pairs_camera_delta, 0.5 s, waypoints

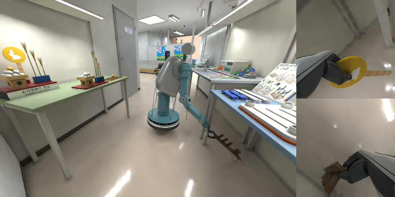R 696 391 1106, 90 41 -14, -33 86 38, 7, tips 16 37 124, 21 59 125, 4 60 125. L 610 76 1670, 5 95 32, -97 -3 24, 3, tips 15 -37 124, 21 -55 125, 4 -55 125. Base. Camera 1036, -1 -93 -37

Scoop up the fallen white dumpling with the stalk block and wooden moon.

R: position x=+15 y=+15 z=-2 rotation rx=+0.3 ry=-0.1 rz=+0.3 grip=-7 thumb thumb_x=+1 thumb_y=+30 thumb_z=-16 index index_x=-1 index_y=-14 index_z=-5 middle middle_x=+0 middle_y=-12 middle_z=-5 | L: position x=+0 y=+0 z=+0 grip=-3 thumb thumb_x=+2 thumb_y=-22 thumb_z=-9 index index_x=-1 index_y=+16 index_z=-6 middle middle_x=+1 middle_y=+7 middle_z=-3 | base forward=+0 left=+0 turn_left=+0.0
